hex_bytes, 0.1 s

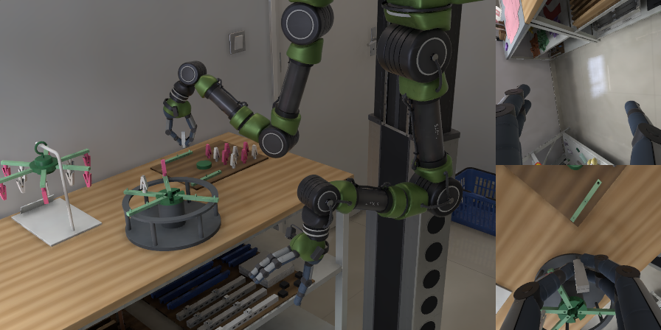R -250 748 1887, 10 100 1, 100 -10 -3, 5, tips 0 -11 144, 12 11 146, -12 11 146. L 28 831 1161, -63 71 -32, 64 71 31, 126, tips 0 75 145, 12 -74 147, -12 -74 147. Base. Camera 955, -2 41 91, 100 5 0

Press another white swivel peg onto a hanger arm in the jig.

7027688377ED80F768FFF800800800800800800800800800800800800800800800000800800800800800800800800800800800800
